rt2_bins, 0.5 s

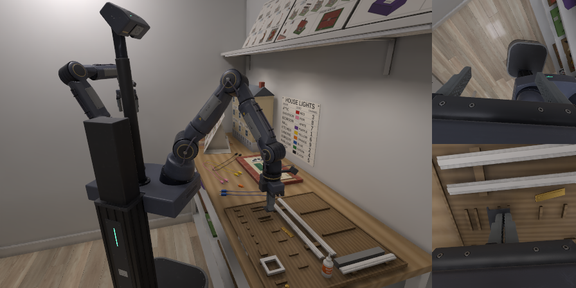R -8 -585 945, 0 0 -100, -82 -57 0, 3. L 321 310 1231, 0 0 -100, 0 -100 0, 110. Base. Camera -807 -672 1471, 89 34 -32, 34 -94 -3

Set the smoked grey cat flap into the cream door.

0 222 132 128 128 128 128 255 128 128 128 128 128 128 0 128 128 128
